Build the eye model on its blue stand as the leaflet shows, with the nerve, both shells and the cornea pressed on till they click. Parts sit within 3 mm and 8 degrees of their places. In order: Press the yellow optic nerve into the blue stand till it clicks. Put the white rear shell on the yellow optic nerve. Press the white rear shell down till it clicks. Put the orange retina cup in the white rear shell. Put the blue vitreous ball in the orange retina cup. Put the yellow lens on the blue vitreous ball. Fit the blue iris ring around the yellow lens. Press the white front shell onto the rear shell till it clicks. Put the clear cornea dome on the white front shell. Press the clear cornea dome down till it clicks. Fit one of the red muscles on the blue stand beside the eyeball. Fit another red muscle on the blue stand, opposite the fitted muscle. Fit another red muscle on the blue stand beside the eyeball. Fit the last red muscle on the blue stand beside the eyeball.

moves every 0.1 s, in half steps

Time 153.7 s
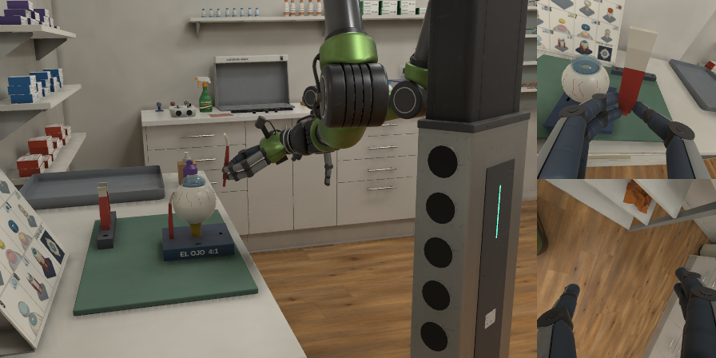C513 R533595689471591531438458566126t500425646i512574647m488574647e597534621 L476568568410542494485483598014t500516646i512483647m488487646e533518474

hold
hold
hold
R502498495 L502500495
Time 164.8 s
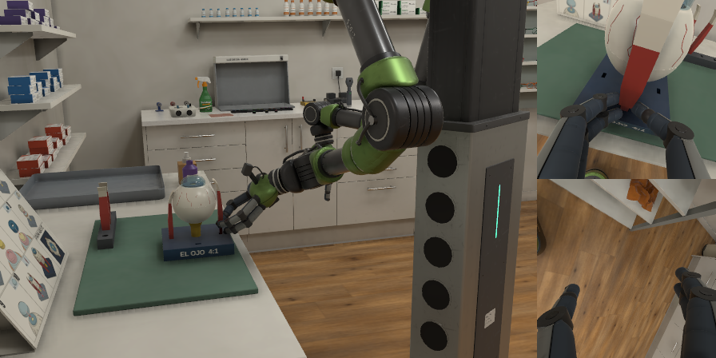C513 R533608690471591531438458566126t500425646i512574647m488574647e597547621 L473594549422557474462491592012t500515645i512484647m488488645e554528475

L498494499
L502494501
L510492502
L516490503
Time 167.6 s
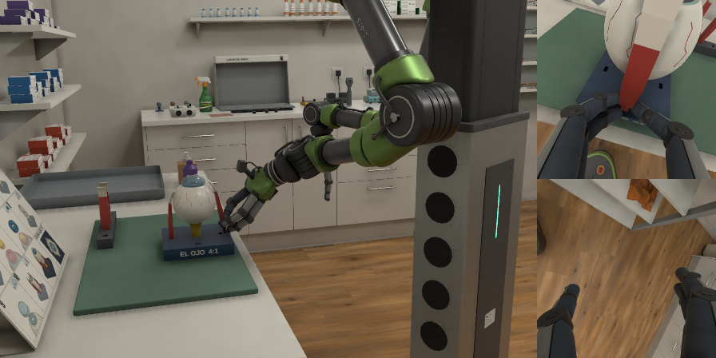C513 R533608690471591531438458566126t500425646i512574647m488574647e597547621 L474594549431568475460493591012t500515645i512484647m488488645e562527478

Lt500499500i500501500
Lt500501500i500499500m500499500
Lt500502500i500498500m500497500
Lt500504500i500497500m500496500
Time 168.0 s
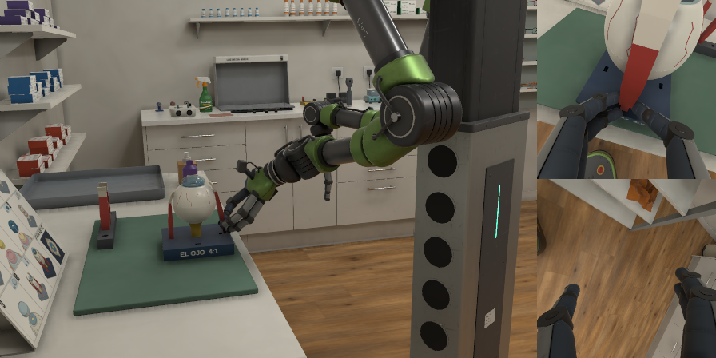C513 R533608690471591531438458566126t500425646i512574647m488574647e597547621 L474594549431568475460493591014t500516646i512483647m488487645e562527478

Lt500505500i500496500m500495500
Lt500508500i500493500m500492501
Li500495500m500493501
Lm500494501
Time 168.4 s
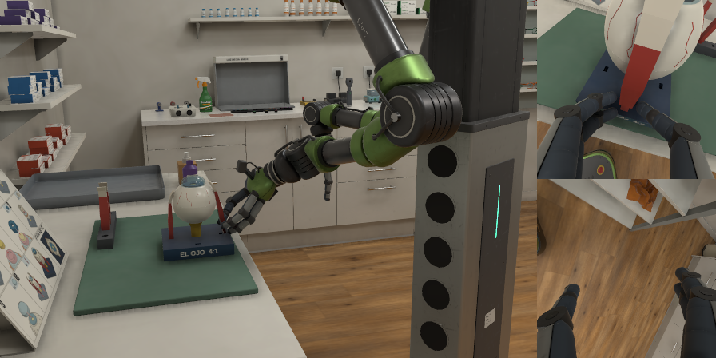C513 R533608690471591531438458566126t500425646i512574647m488574647e597547621 L474594549431568475460493591028t500523646i512477647m488480646e562527478

hold
hold
L501496498496506505500
L501492498491512509500
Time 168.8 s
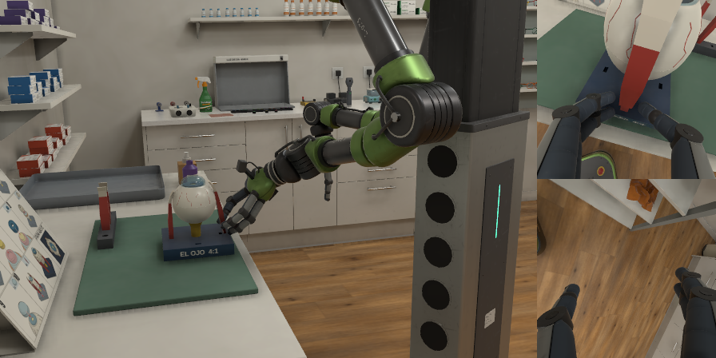C513 R533608690471591531438458566126t500425646i512574647m488574647e597547621 L474594549430567475460493592031t500525646i512476647m488477646e562527478

L499488497489516515500
L500486496488516517500
L498486495488516517500
L498488495489516515500
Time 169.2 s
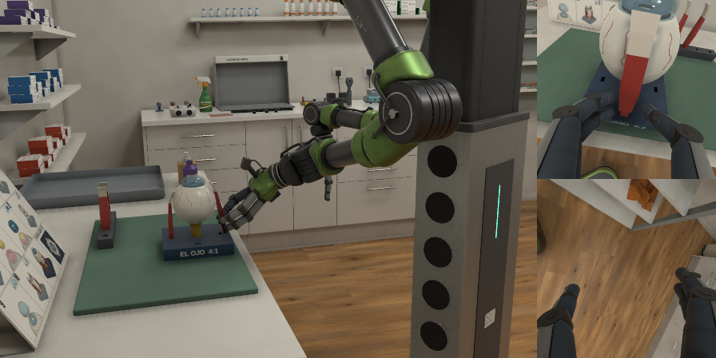C513 R533608690471591531438458566126t500425646i512574647m488574647e597547621 L473592549423559477469496595031t500525646i512476647m488477646e561525476

L499488497489518515500
L499488497489516515500
L501490498493512512500
hold
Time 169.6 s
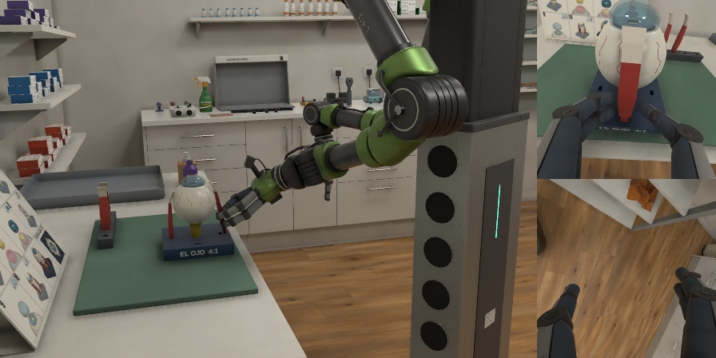C513 R533608690471591531438458566126t500425646i512574647m488574647e597547621 L473590549416551482479500598031t500525646i512476647m488477646e563524475

L501498498
hold
hold
hold
L500498500500498500500
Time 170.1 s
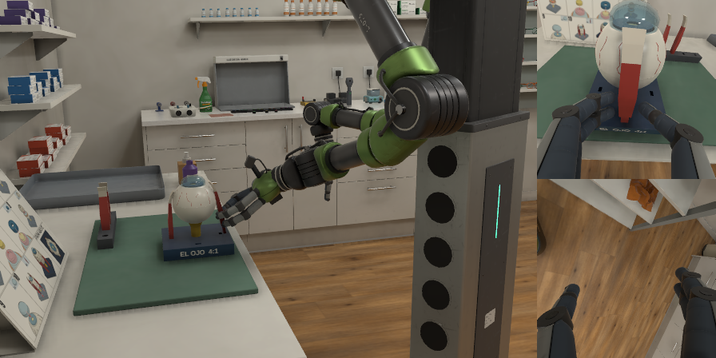C513 R533608690471591531438458566126t500425646i512574647m488574647e597547621 L473589548415550482480500598031t500525646i512476647m488477646e563523475

L498498499t500496500i500505500m500503501
Lt500495500i500506500m500504501
L498498499500498500500t500495500i500506500m500505500
Lt500495500i500506500m500506500
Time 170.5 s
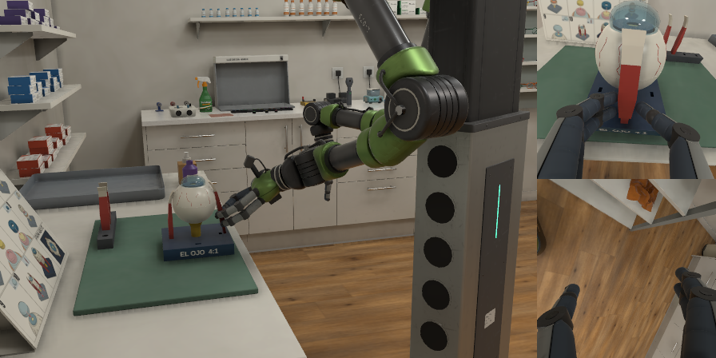C513 R533608690471591531438458566126t500425646i512574647m488574647e597547621 L472589548416550481479501598023t500521646i512481647m488480647e563524475

Lt500495500i500506500m500506500
Lt500495500i500506500m500506500
Lt500500499i500501500m500506500
Lt500496498i500504498m500503498
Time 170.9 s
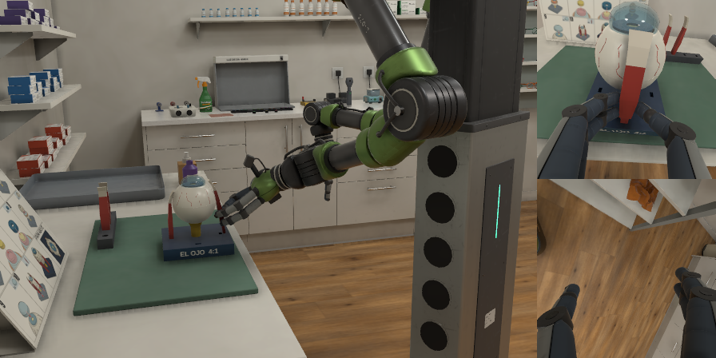C513 R533608690471591531438458566126t500425646i512574647m488574647e597547621 L472589549416550481478500598017t500519646i512484648m488484648e563524475

Lm500502498
hold
L503500499t500496499
hold
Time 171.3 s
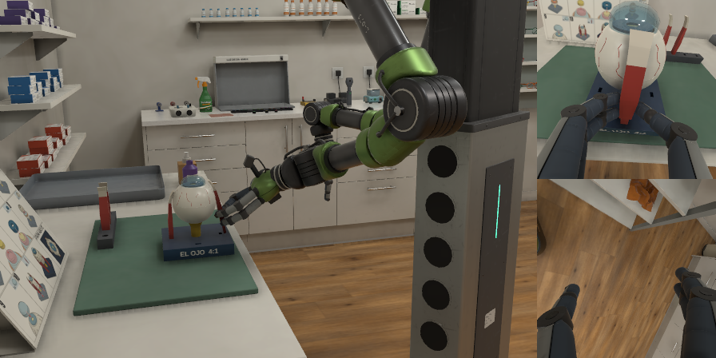C513 R533608690471591531438458566126t500425646i512574647m488574647e597547621 L472589549416550481478500598017t500518645i512485647m488484646e563524475

hold
hold
L504498495505498504500
L504492495506496511500
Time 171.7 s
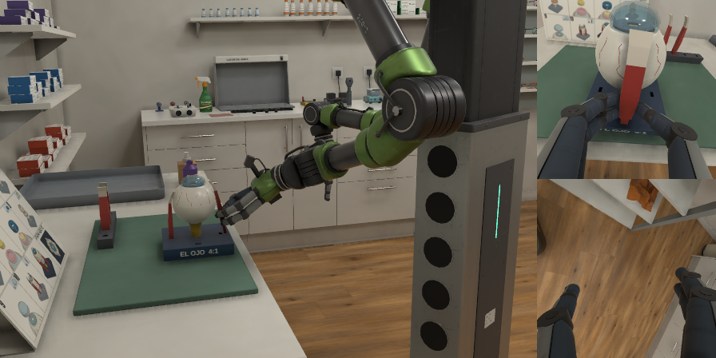C513 R533608690471591531438458566126t500425646i512574647m488574647e597547621 L473589548416550481478500598017t500518645i512485647m488484646e562524474

L502490496504498519500
L497490497502498525500
L495496498498500523500
L496498498498500519500
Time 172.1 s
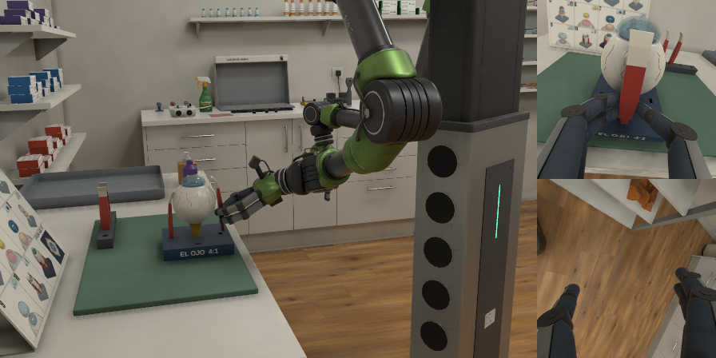C513 R533608689471591531438458566126t500425646i512574647m488574647e597547621 L472588548410540481477496597017t500518645i512485647m488484646e550524470

L498500499497500512500
hold
hold
hold
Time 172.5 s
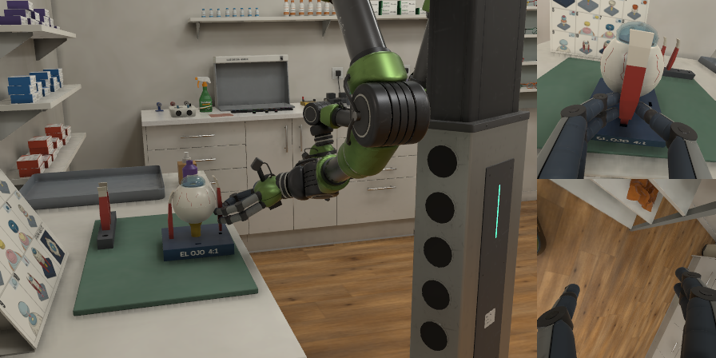C513 R533608690471591531438458566126t500425646i512574647m488574647e597547621 L472588548408535480477496597017t500518645i512485647m488484646e547525470

hold
L501502498501500498500
L501504498502502495500
L500506500
hold
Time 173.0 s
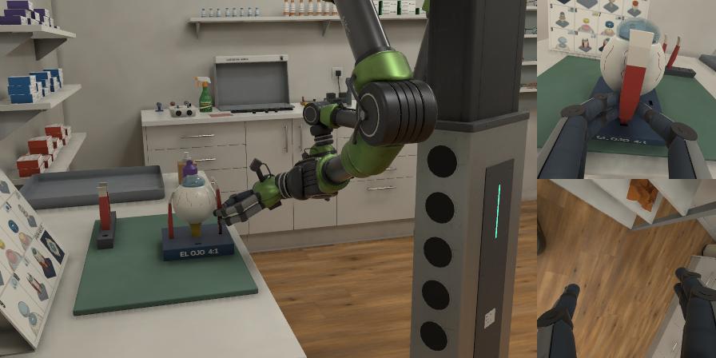C513 R533608690471591531438458566126t500425646i512574647m488574647e597547621 L472589548409537481478495597017t500518645i512485647m488484646e551525471

L502506501
L503508499
L501510498
L501510498
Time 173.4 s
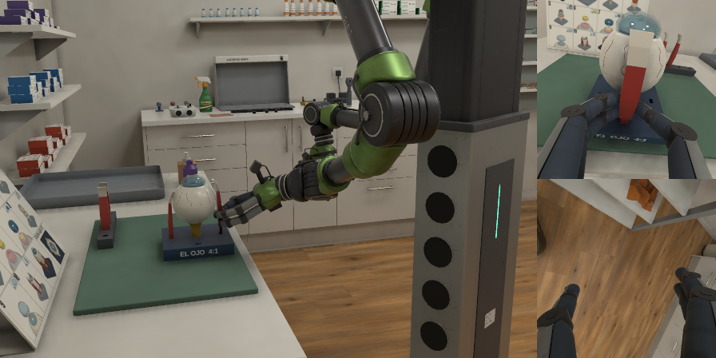C513 R533608690471591531438458566126t500425646i512574647m488574647e597547621 L472590548409537481478495597017t500518645i512485647m488484646e551525471

L501508498
hold
hold
hold
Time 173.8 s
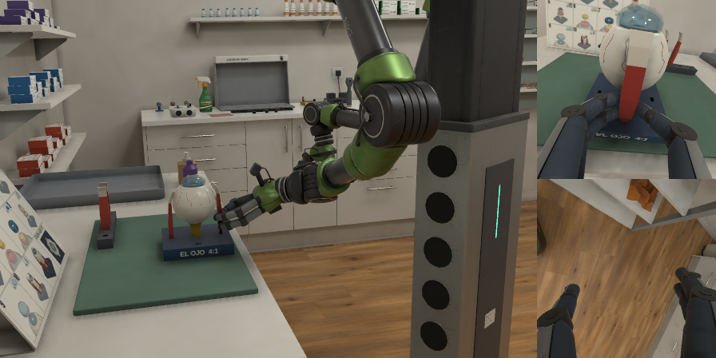C513 R533608690471591531438458566126t500425646i512574647m488574647e597547621 L472591548409537481478495597017t500518645i512485647m488484646e552526472

hold
L502504501
L502508501
L502512501
L501512498
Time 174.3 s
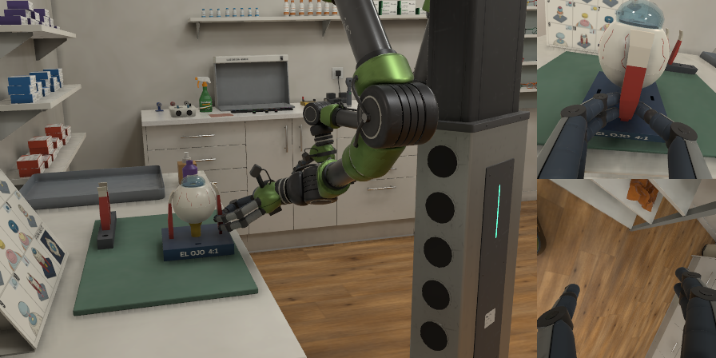C513 R533608690471591531438458566126t500425646i512574647m488574647e597547621 L472592548409537481478495597017t500518645i512485647m488484646e551526472

L501510498
L503510499
L503508499
L502508501
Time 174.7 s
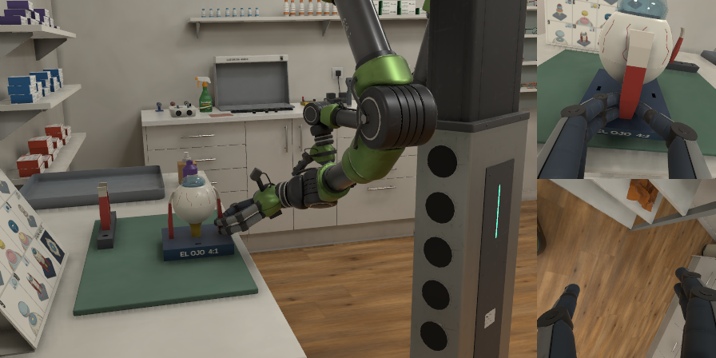C513 R533608690471591531438458566126t500425646i512574647m488574647e597547621 L472594548409537481478495597017t500518645i512485647m488484646e551527473

hold
hold
hold
L501502498t500497499i500503499m500501500
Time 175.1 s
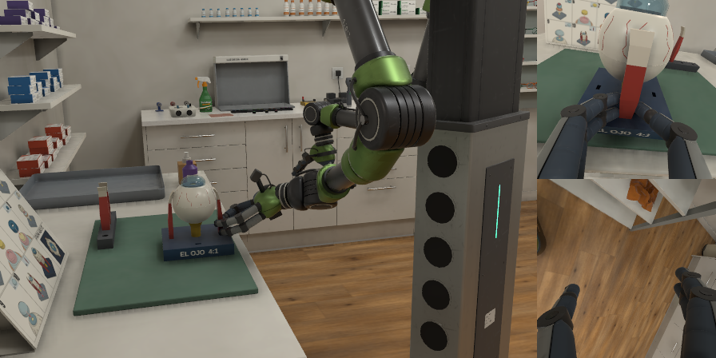C513 R533608690471591531438458566126t500425646i512574647m488574647e597547621 L472595548409537481478495597017t500518645i512485647m488484646e550527473

Lt500499500i500501500
Lt500501500i500499500m500499500
Lt500502500i500498500m500498500
Lt500504500i500496500m500496500
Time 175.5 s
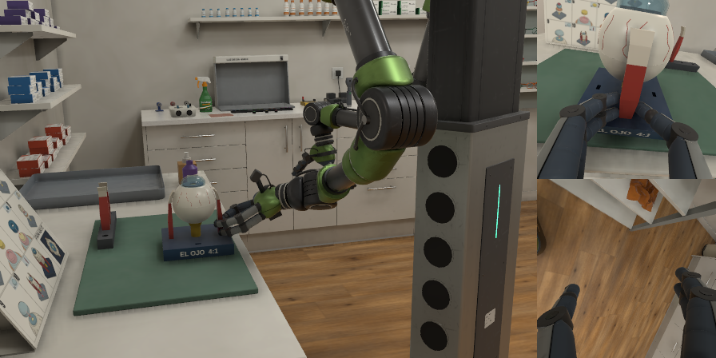C513 R533608690471591531438458566126t500425646i512574647m488574647e597547621 L472595548409537481478495597019t500520645i512483647m488484646e551527474

Lt500505500i500495500m500495500
Lt500506500i500492500m500490500
Lm500489501
Lm500488501
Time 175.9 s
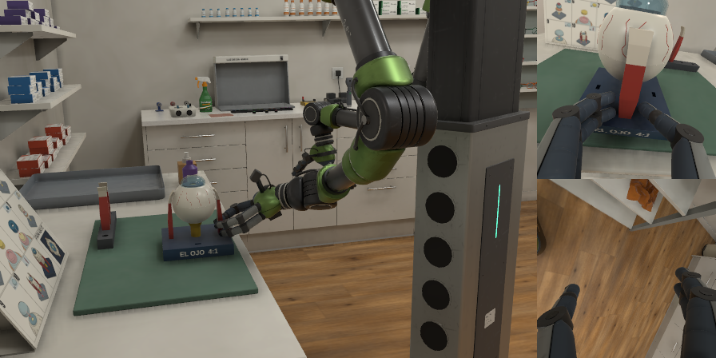C513 R533608690471591531438458566126t500425646i512574647m488574647e597547621 L472595548409537481478495597032t500526646i512476647m488478646e551527474

Lm500490501
hold
Lm500494501
hold
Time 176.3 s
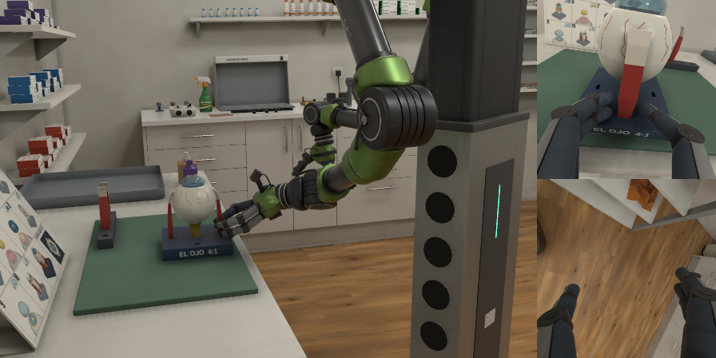C513 R533608690471591531438458566126t500425646i512574647m488574647e597547621 L472595548409537481478495597035t500526646i512475647m488473646e551527474

hold
L514496502502500501500
L527490503m500497502
L536486507m500499501
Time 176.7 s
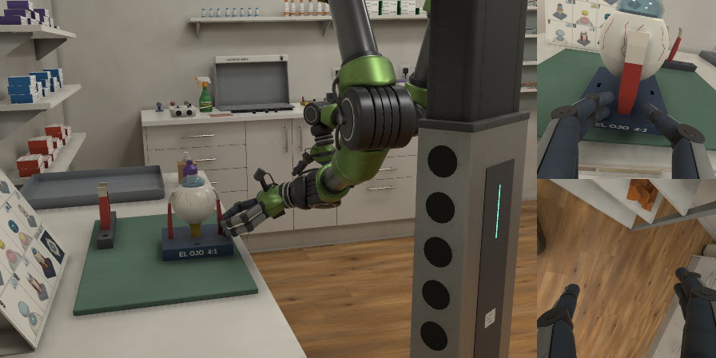C513 R533608690471591531438458566126t500425646i512574647m488574647e597547621 L473594548409537482478495597037t500526646i512475647m488470647e542527471

L537484505m500504500
L538466517500496500500m500505499
L542440534501490498500t500501500i500499499
L530422555505480498500
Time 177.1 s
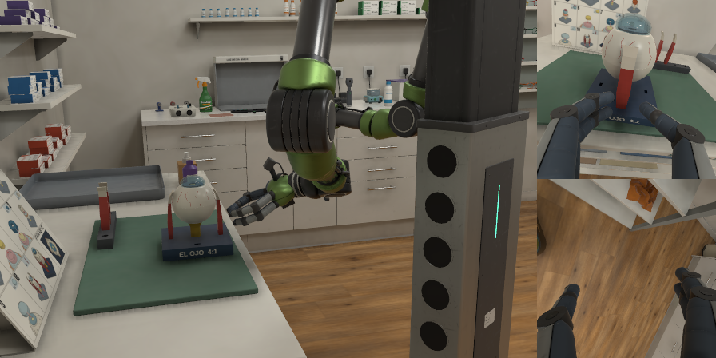C513 R532608689471591531438458566126t500425646i512574647m488574647e597547621 L480587552410538480476494597036t500527646i512475647m488474647e513527472

L508418567509470500500i500499500
L480426565513460501500
L463438558515458500500
L454450550515456500500
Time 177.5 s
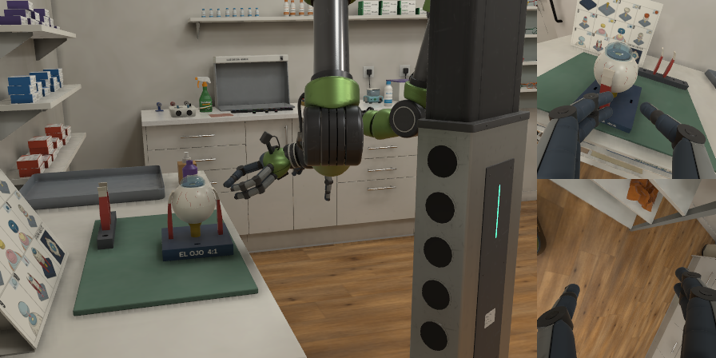C513 R533608690471591531438458566126t500425646i512574647m488574647e597547621 L478577562415540465458488590036t500527646i512474647m488474647e526536482

L448460543515458500500
L444470537513456499500
L443476530513458499500
L442482522515458500500
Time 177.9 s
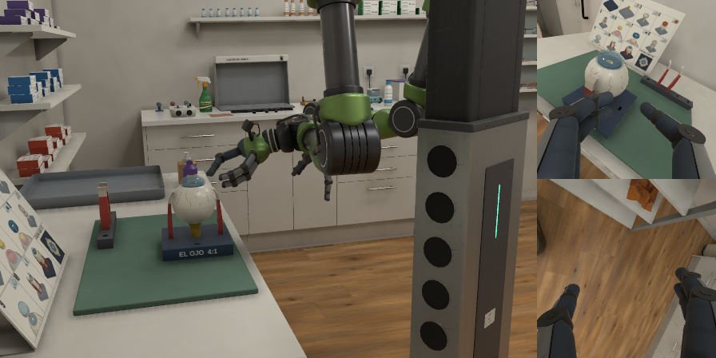C513 R533608690471591531438458566126t500425646i512574647m488574647e597547621 L468571569429545446434481572036t500527646i512474647m488474647e535543499

L441486515515458500500
L439492510516456498500
L437498503516456498500
L436504496516456498500
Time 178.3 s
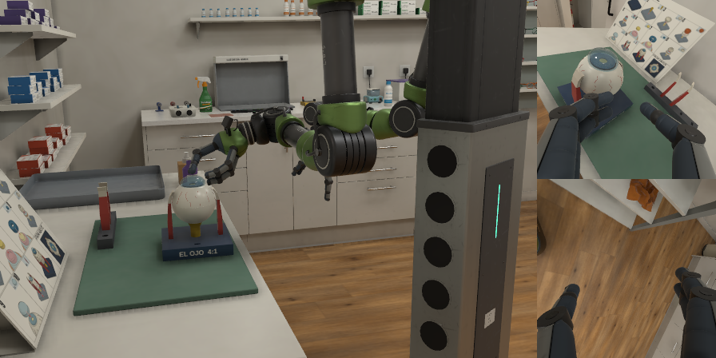C513 R533608690471591531438458566126t500425646i512574647m488574647e597547621 L458570570445551434417476551036t500527646i512474647m488474647e536548516

L436508491515458500500
L437512485515458500500
L436516481515458500500
L435522474516458498500
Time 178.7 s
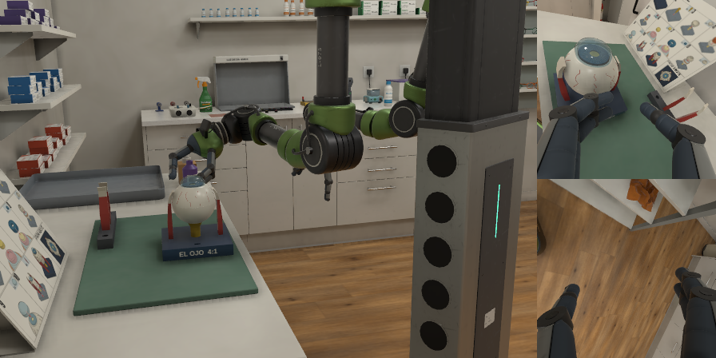C513 R533608690471591531438458566126t500425646i512574647m488574647e597547621 L447572567463557427407473526036t500527646i512474647m488474647e531549529

L433528468516456498500
L428534460513458499500
L426542450513460499500
L429542449511470500500
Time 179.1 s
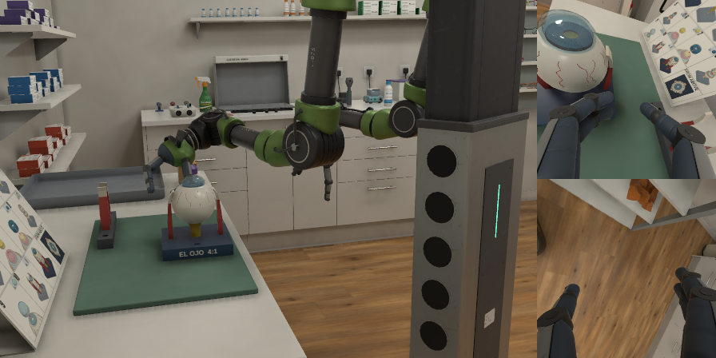C513 R533608690471591531438458566126t500425646i512574647m488574647e597547621 L435579560482564425404473500036t500527646i512474647m488474647e523548538

L437540450509480500500
L457528464504490500500
L477514479
hold
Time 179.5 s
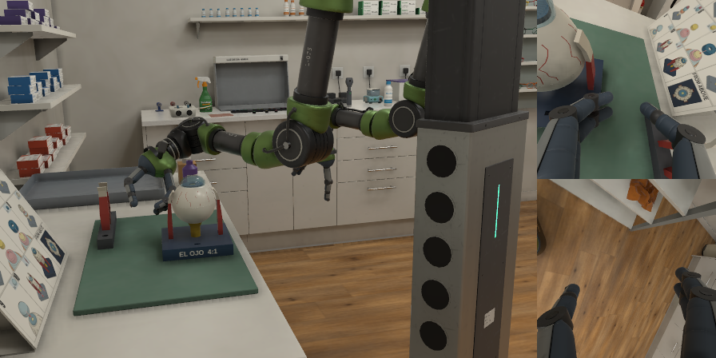C513 R533608690471591531438458566126t500425646i512574647m488574647e597547621 L428584555487566426404473493036t500527646i512474647m488474647e518548541

hold
hold
B502499500
B509495500
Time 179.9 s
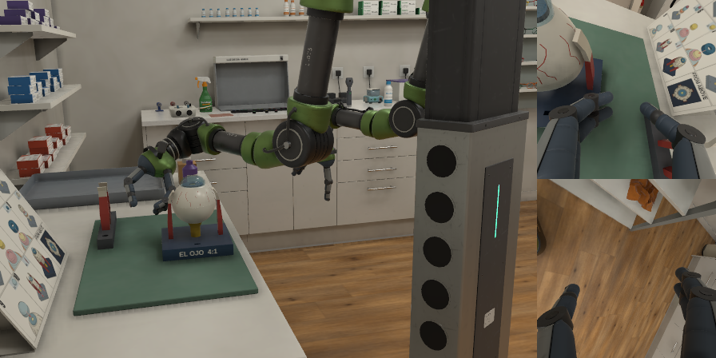C513 R533608690471591531438458566126t500425646i512574647m488574647e597547621 L428584555487566426404473493036t500527646i512474647m488474647e518548541

B521488500
B534481499
B543475499
B548472499
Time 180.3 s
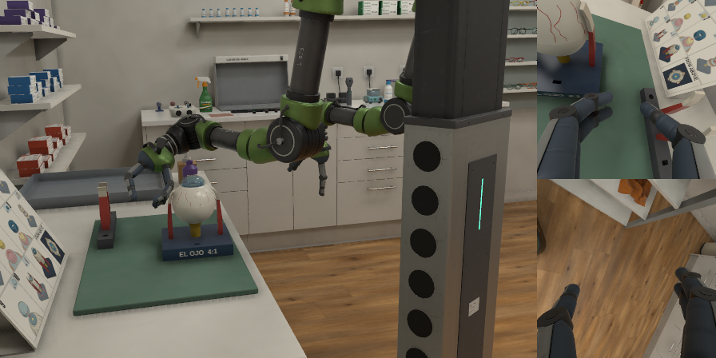C513 R529608707471591531438458566126t500425646i512574647m488574647e593547635 L424584572487566426404473493036t500527646i512474647m488474647e514547556

B547473499
B542476499
B533481499
B521488500
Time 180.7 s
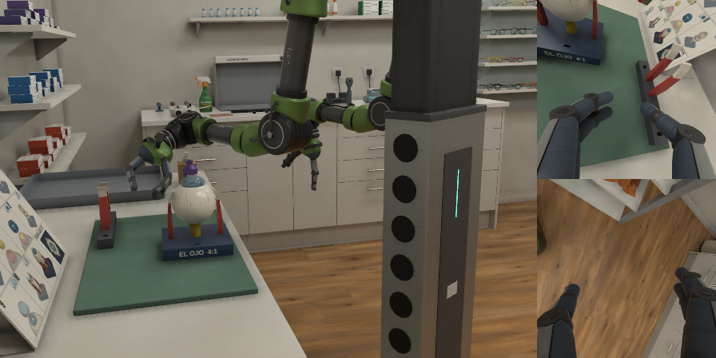C513 R525609727471591530438458567126t500425646i512574647m488574647e589547655 L419584593486565426404473494036t500527646i512474647m488474647e510548576

hold
hold
hold
hold
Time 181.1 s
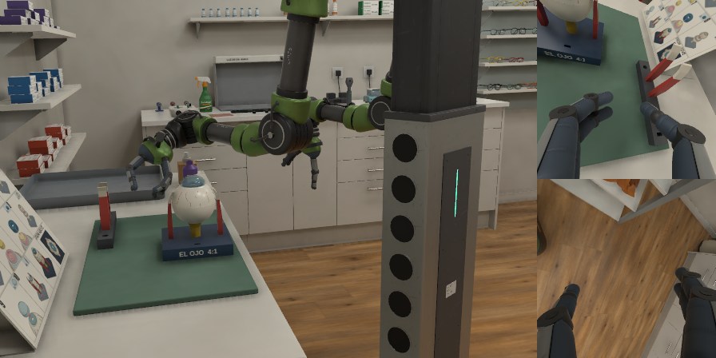C513 R525607726471591531438458566126t500425646i512574647m488574647e589547657 L420583591486566426404473494036t500527646i512474647m488474647e509548578

hold
hold
hold
hold
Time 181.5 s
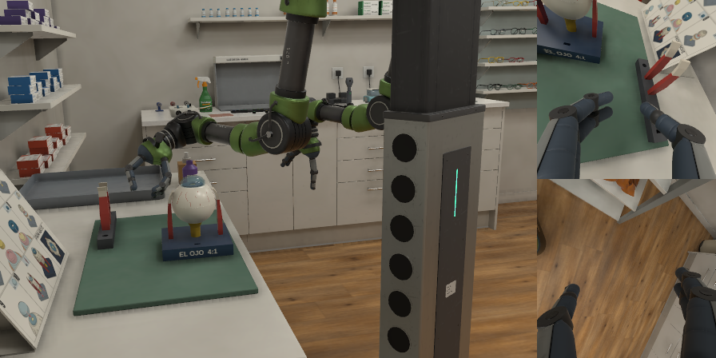C513 R524608727471591531438458567126t500425646i512574647m488574647e588547658 L419584593486566426404473494036t500527646i512474647m488474647e509548578

hold
hold
hold
hold
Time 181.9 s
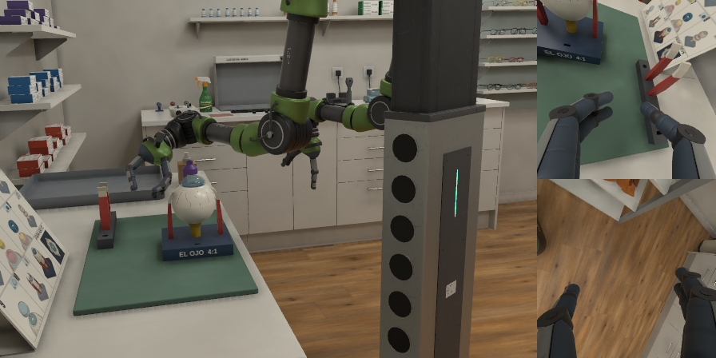C513 R525608727471591531438458567126t500425646i512574647m488574647e588547658 L419584592486566426404473494036t500527646i512474647m488474647e509548578

L497500501
L478502495497498497500
L456504491493494490500
L437506490488488484500
